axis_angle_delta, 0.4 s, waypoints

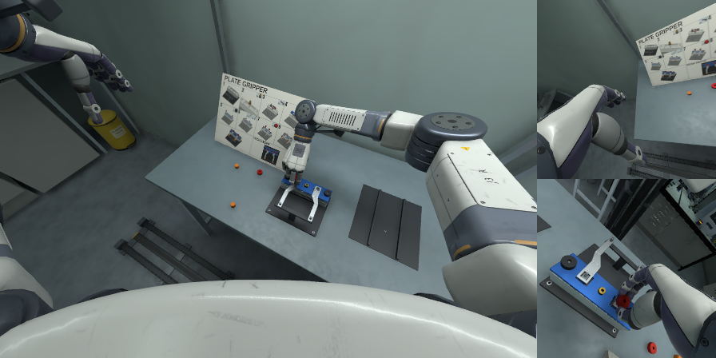R 508 -98 96, 0 0 -100, -94 35 -1, 18, tips 15 30 124, 24 63 125, 6 62 124, -10 40 62, -21 39 56. L 473 337 413, 0 0 -100, -100 0 0, 96, tips 15 12 123, 21 -106 124, 4 -106 125, -13 -107 122, -28 -104 102. Camera 123 2 627, 58 1 -82, 1 -100 0

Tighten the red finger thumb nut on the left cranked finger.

right position: -0.2 0.0 0.0; rotation: 0.00 -0.01 -1.00 48.0; gripper: 0.3; thumb: 0.2 1.4 -0.4; index: -0.1 -0.8 -0.3; middle: 0.0 -0.7 -0.2; ring: 0.0 0.1 -0.4; little: 0.0 0.1 -0.3
left position: 0.0 0.0 0.0
